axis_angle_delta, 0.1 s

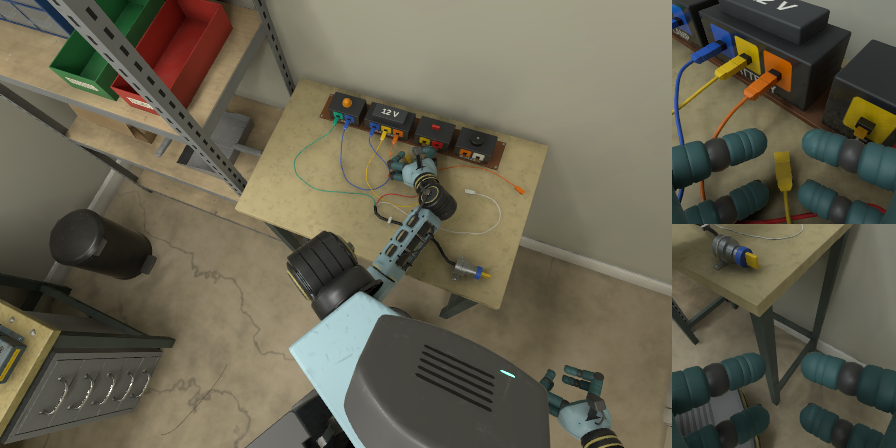R 315 -166 80, 35 74 -57, 91 -42 0, 18, tips 19 -17 109, 19 17 109, -19 17 109, -19 -17 109. L 438 428 17, 31 81 -50, 93 -36 0, 18, tips 19 17 109, 19 -17 109, -19 -17 109, -19 17 109. Base. Camera 73 74 983, 9 32 -94, 79 -61 -13

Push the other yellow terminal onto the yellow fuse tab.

right position: 0.0 0.0 0.0; rotation: -0.94 0.33 0.11 0.1; thumb: 0.0 0.0 0.0; index: 0.0 0.0 0.0; middle: 0.0 -0.1 0.0; ring: 0.0 0.0 0.0
left position: 0.0 0.0 -0.2; gripper: 1.3; thumb: 0.0 -0.5 0.0; index: 0.0 0.5 0.0; middle: 0.0 0.5 0.0; ring: 0.0 -0.5 0.0
base: 0.0 0.0 0.0
